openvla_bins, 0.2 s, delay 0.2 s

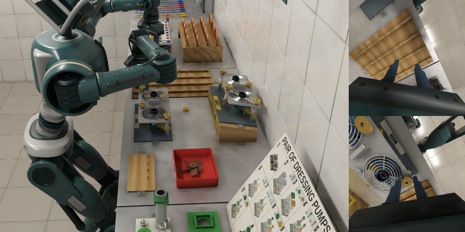R -131 -122 1866, 2 87 50, -95 -14 27, 32. L -100 -301 2023, 0 86 51, -75 -34 57, 42. Base. Camera 942, 0 -86 -51

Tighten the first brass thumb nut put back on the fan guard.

128 128 128 128 139 135 0 128 128 128 128 128 128 97 128 128 128
